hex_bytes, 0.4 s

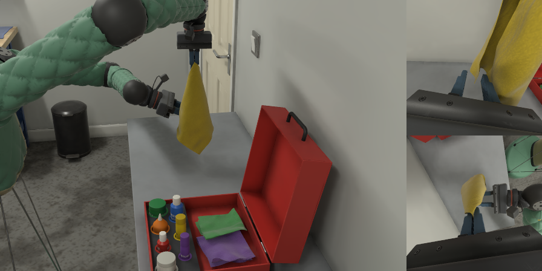R -26 480 1460, 0 100 0, -100 0 -8, 2. L -37 651 1487, 93 37 3, -1 9 -100, 33. Base. Camera 831, 0 45 90, 100 -1 0

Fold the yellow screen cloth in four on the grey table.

800800800800800800FEF8277FE833800800800FFF800800800
